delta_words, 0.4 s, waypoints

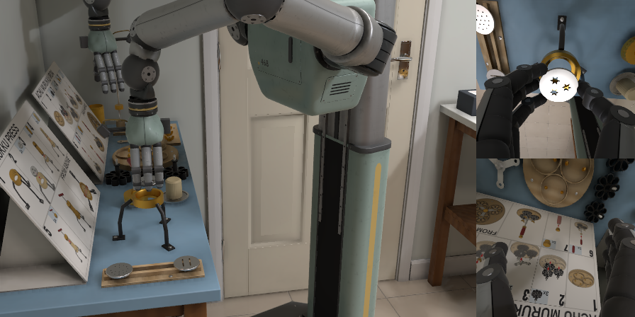R -380 370 1554, 0 100 0, 50 0 -87, 126, tips 0 -75 145, 23 74 147, 0 74 147, -23 74 147. L -198 478 1107, 1 100 -2, -16 2 99, 49, tips 0 38 145, 23 -19 147, 0 -29 147, -23 -18 146. Base. Camera 620, 0 36 93, 100 1 0

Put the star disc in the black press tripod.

R right 0 tipaway 0 L left 2 down 11 tipaway 0 close 15t500496500i500503499m500502500r500502500
